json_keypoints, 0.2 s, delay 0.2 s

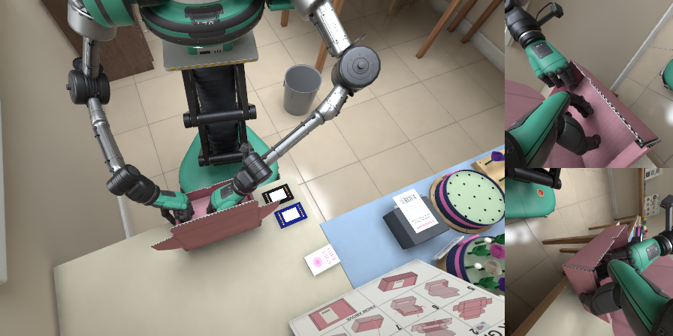R 476 -162 794, 58 -1 -81, -28 93 -22, 3, tips 19 36 124, 21 56 122, 7 53 124, -10 43 56, -22 42 51. L 457 -18 782, 23 5 -97, -3 100 5, 41, tips 15 -19 124, 24 -75 126, 6 -75 125, -10 -40 66, -22 -39 59. Base. Camera 715 7 1605, -43 8 -90, 17 99 1
{"right": {"points": [406.3, -159.8, 891.7, 479.3, -172.4, 796.6, 472.7, -150.7, 791.5], "thumb": [18.6, 36.5, 123.5], "index": [21.2, 56.1, 121.7], "middle": [7.2, 53.4, 123.7], "ring": [-10.1, 42.7, 56.1], "little": [-22.2, 42.0, 50.8]}, "left": {"points": [428.6, -25.0, 898.1, 455.8, 12.2, 783.1, 457.5, -49.1, 780.1], "thumb": [15.4, -18.6, 124.3], "index": [23.8, -74.6, 125.8], "middle": [6.4, -75.2, 125.1], "ring": [-10.1, -40.3, 65.9], "little": [-21.7, -38.8, 59.5]}, "base": [0.0, 0.0, 0.000]}

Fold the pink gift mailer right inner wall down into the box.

{"right": {"points": [424.6, -159.1, 886.6, 495.6, -166.5, 789.5, 489.5, -147.8, 785.8], "thumb": [21.6, 70.5, 105.5], "index": [20.6, 49.3, 118.9], "middle": [5.2, 41.4, 117.7], "ring": [-10.2, 42.8, 55.9], "little": [-21.8, 42.1, 50.7]}, "left": {"points": [443.6, -24.4, 889.7, 470.0, 19.0, 775.6, 473.1, -49.7, 771.0], "thumb": [15.4, -18.7, 124.3], "index": [26.7, -90.1, 126.8], "middle": [6.5, -75.2, 125.0], "ring": [-10.2, -40.4, 65.9], "little": [-21.4, -38.7, 59.5]}, "base": [0.0, -0.1, 0.000]}
